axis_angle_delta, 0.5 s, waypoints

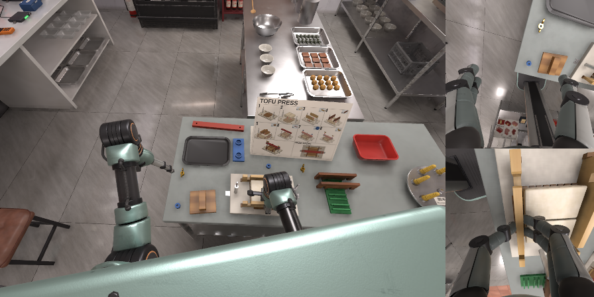R 320 -227 882, 2 -4 -100, 98 -21 3, 6, tips 0 -12 145, 12 11 146, -12 11 146. L 448 195 1056, 0 0 -100, 0 -100 0, 126, tips 0 75 145, 12 -74 147, -12 -74 147. Base. Camera 120 -12 1689, 52 -9 -85, -17 -99 0

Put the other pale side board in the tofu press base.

right position: 0.1 -0.3 -0.7; rotation: 0.99 -0.14 0.00 2.0; gripper: 0.0; thumb: 0.0 1.9 -0.9; index: 0.0 -1.7 -0.8; middle: 0.0 -1.5 -0.6
left position: 0.0 0.0 0.0
base: 0.0 0.0 0.0
